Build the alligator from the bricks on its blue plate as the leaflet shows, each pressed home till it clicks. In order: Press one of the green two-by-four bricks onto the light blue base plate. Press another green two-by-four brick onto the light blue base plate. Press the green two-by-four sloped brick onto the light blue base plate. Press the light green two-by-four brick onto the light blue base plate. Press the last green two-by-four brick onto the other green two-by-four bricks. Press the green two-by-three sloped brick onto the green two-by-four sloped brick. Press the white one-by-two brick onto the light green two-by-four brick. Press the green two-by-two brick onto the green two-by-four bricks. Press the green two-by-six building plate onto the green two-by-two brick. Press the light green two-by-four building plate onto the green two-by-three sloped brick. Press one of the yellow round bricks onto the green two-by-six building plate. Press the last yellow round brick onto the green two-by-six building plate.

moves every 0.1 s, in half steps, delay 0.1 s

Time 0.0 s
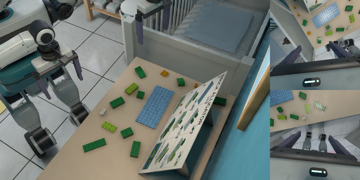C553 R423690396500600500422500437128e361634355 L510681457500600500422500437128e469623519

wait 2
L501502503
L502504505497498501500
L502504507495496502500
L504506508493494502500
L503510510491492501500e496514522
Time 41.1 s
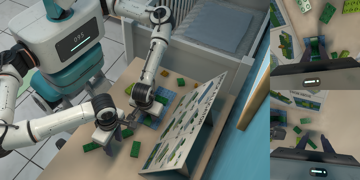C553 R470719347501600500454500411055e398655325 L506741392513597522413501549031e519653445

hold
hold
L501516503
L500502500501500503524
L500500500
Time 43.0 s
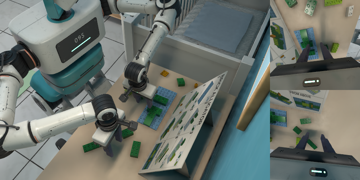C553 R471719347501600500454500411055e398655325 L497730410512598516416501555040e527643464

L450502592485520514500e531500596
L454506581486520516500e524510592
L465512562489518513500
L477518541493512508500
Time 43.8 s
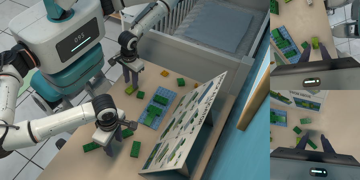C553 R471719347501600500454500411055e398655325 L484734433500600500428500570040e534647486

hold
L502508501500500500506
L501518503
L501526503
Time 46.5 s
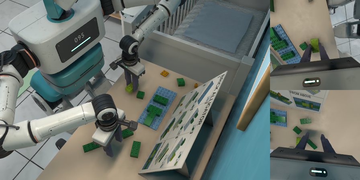C553 R471719347501600500454500411055e398655325 L487737433500600500427500568031e534648490

L591476484500484500500e498490548
L602486483500484500500
L600492483501484498500
L593498483501484498500
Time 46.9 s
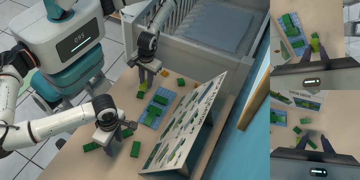C553 R471719347501600500454500411055e398655325 L504732430499600500420499560031e534648497

L584502485501484498500
L564508489499486497500
L541514491499492497500
L520516497
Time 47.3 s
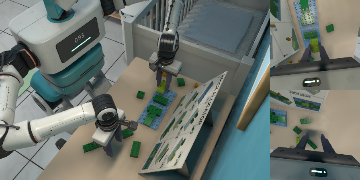C553 R471719347501600500454500411055e398655325 L523733427500600500413500550031e535650499

L505512498500498500500
L500506500
hold
hold
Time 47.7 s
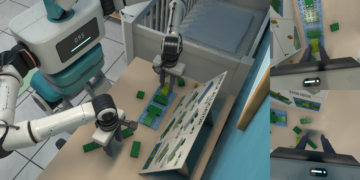C553 R471719347501600500454500411055e398655325 L525735426500600500413500549031e535651499

L498500499
hold
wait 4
L500504500
L498510499e499496496
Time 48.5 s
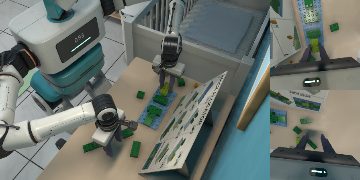C553 R471719347501600500454500411055e398655325 L525735426500600500413500549031e535651499

L498522499
L500528500
L499522497
L498510495
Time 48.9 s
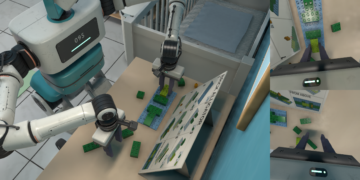C553 R471719347501600500454500411055e398655325 L524740426500600500413500549031e535652498

L499504497
L500504500
L500506500
hold
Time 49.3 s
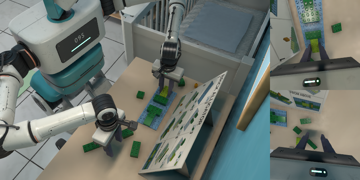C553 R471719347501600500454500411055e398655325 L524741426500600500413500549031e535653497

L500504500
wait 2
L500514500
L500522500
L500530500
L500536500
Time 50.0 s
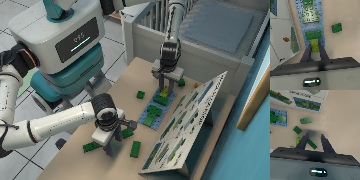C553 R470719347501600500454500411055e398655325 L524742426500600500413500549031e535654497

L500532500
hold
hold
hold
L500514500
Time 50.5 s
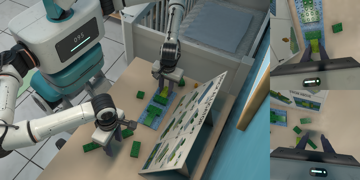C553 R470719347501600500454500411055e398655325 L524742426500600500413500549031e535654497

L500502500500500500524
L500500500
hold
hold
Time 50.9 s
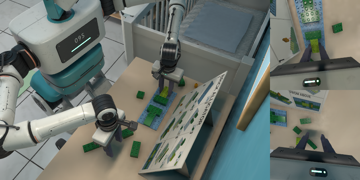C553 R470719347501600500454500411055e398655325 L524742426500600500413500549053e535654497

hold
hold
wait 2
R508504503500520500500 L500486500
R516508508500542500500 L502470501
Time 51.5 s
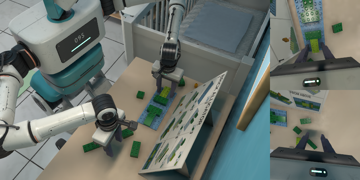C553 R471719347501600500449500414055e399655325 L524741426500600500413500549055e535653497

R524516515500562500500 L512456508
R534522518500576500500 L527448520e494476530
R544526524500582500500 L549448537e491478548
R551530529500584500500 L567452552e489490560
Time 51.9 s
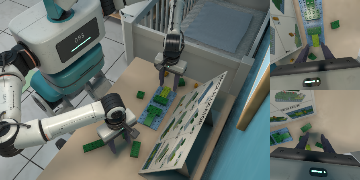C553 R477723350500600499416500446055e405656326 L529732429500600500413500549055e534650501

R548532526500584500500 L575458559e487496559
R541532521501582498500 L575464557e487500553
R529530515501566498500 L567470552e489498536
R516526510501546498500 L557476544
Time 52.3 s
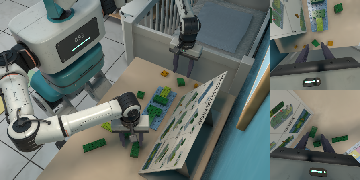C553 R487730356499600500400499506055e416658331 L545722441500600499413500549055e532649514

R507520505501524498500 L542482532
R502512501 L527488520
R499506497500502500500 L514494509
hold
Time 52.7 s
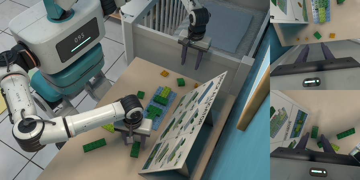C553 R488734356500600500402500522055e418660332 L553719447500600500413500549055e530649519

R500500500
hold
L500502500
hold
R500504500
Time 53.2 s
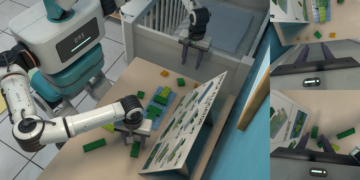C553 R489734356500600500403500522055e418660332 L553719447500600500413500549055e530649519

R501518496
R504534495
R503540497
R501534498
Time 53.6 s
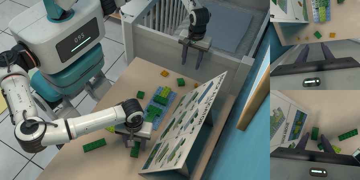C553 R489740356500600500402500522055e419663332 L553719447500600500413500549055e530649519

R500522500
R500512500
hold
hold
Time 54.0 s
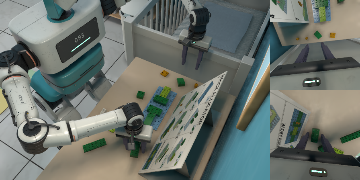C553 R489743356500600500402500522055e419665332 L553719447500600500413500549055e530649519

hold
R500500500500498500460
R500500500500498500460
R500500500500500500460
hold
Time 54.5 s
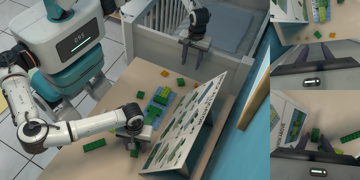C553 R489743356500600500402500522054e419665332 L553719447500600500413500549055e530649519

hold
R500500500500500500468
hold
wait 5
R500486500
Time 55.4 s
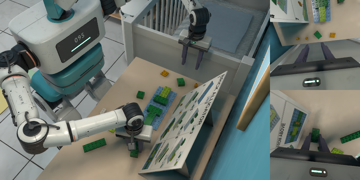C553 R489743356500600500402500522031e419665332 L553719447500600500413500549055e530649519

R501470503
R510458519500504500500e511472506 Le501500498
R519456541500508500500
R533464569500510500500
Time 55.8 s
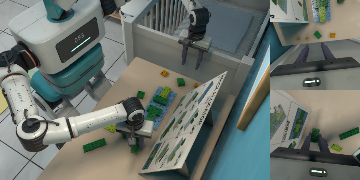C553 R491735360500600500403500525031e421660334 L553719447500600500413500549055e530649519

R543476592500512500500
R549484600500514500500
R550488603500514500500
R549490600501514498500
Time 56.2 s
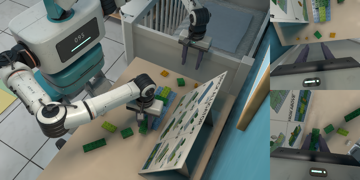C553 R502731382499600500406499534031e437659346 L553719447500600500413500549055e530649519

R547492600501516498500
R545496593501516498500
R540500583499514497500
R531508562501510498500
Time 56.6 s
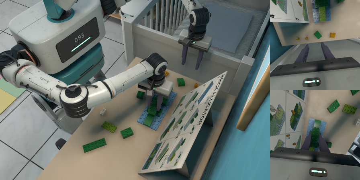C553 R512730402500600499411500545031e449659362 L553719447500600500413500549055e530649519

R519516541501508498500
R510516519
R504512506
R500506500
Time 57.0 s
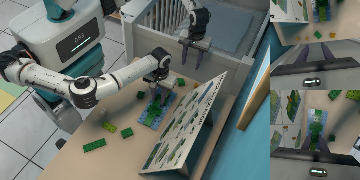C553 R515733408500600499413501549031e452660367 L553719447500600500413500549055e530649519

hold
hold
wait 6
R500504500499500502500
R500508500
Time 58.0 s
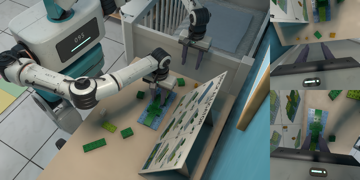C553 R515734408500600499413500548031e452661367 L553719447500600500413500549055e530649519

R500510500
R500510500
R500510500
R500508500
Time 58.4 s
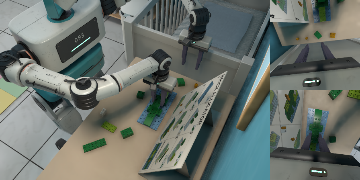C553 R515736408499600499413500548031e452662367 L553719447500600500413500549055e530649519

R500506500
R500504500
hold
R500504500
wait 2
R500512500
R500520500
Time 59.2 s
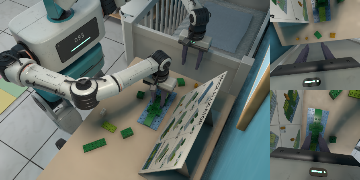C553 R515737408500600499413500549031e452662367 L553719447500600500413500549055e530649519

R500524500
R500526500502500501500
R500528500
hold
hold
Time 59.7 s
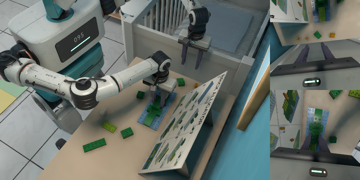C553 R515737408500600500413500549031e452663368 L553719447500600500413500549055e530649519

R500514500
R500502500500500500524
R500500500
hold
hold
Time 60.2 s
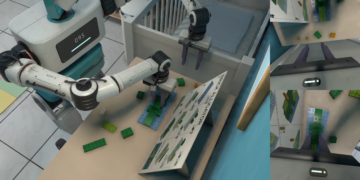C553 R515737408500600500413500549031e452663367 L553719447500600500413500549055e530649519

hold
hold
hold
hold
R500484500
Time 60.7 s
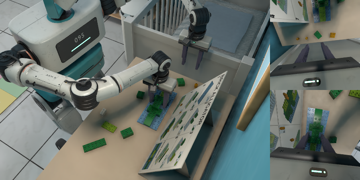C553 R515737408500600500413500549055e452663367 L553719447500600500413500549055e530649519

R497468497 L496504499500494500500
R486456480 L484520492500466500500
R470454459 L470540483500438500500
R452462432 L463558478500426500500
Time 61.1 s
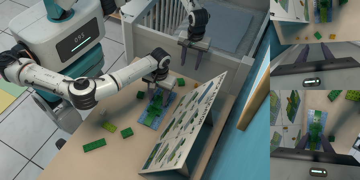C553 R512729405500600499413500549055e449658362 L551722446500600500405500532055e531650518

R436476411 L464566481500432500500e508512484
R429484402 L477548487500458500500e505504487
R427488402 L493522495
R427490402 L500508500
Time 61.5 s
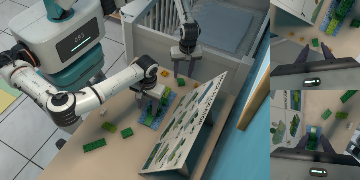C553 R498724385501600500413501549055e433655342 L545734443500600500400500493055e532652515

R429490402
R430490400
R428490400e403494450
R427490402e403490461
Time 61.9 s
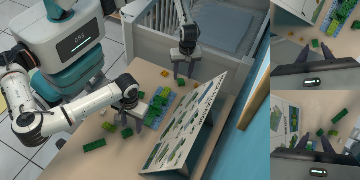C553 R482722363501600500413501549055e411654329 L545734443500600500400500493055e532652515

R430490405e411500470 L500500500
R439492416e423506479
R449492429e433498486
R463496449
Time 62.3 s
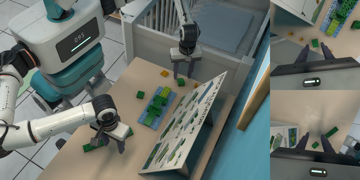C553 R469720345500600500413500549055e396654324 L545734443500600500400500493055e532651515

R476496466
R489498483
R498500495
hold
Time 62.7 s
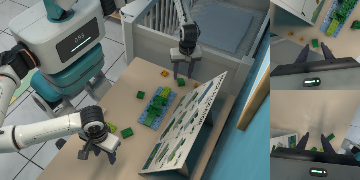C553 R463719337500600500413500549055e389654323 L545734443500600500400500493055e532652515

hold
hold
L500518500
L498536499500498500500
